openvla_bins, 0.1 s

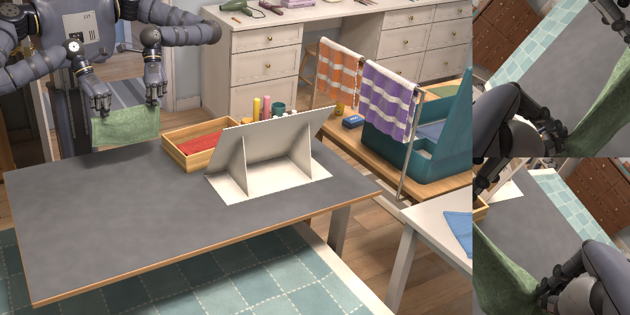R -437 -145 1651, -3 85 53, 75 37 -55, 0, tips 16 38 125, 25 49 125, 6 51 126, -10 43 56, -22 42 51. L -291 -189 1727, -3 84 54, -22 -53 82, 0, tips 16 -37 125, 26 -48 125, 6 -49 125, -10 -43 56, -22 -42 51. Base. Camera 1004, 3 -85 -53

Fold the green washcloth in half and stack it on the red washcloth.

128 128 128 128 128 128 0 128 128 128 128 128 128 128 128 128 128 128 128 128 128 128 128 128 128 128 128 128 0 128 128 128 128 128 128 128 128 128 128 128 128 128 128 128 128 128 136
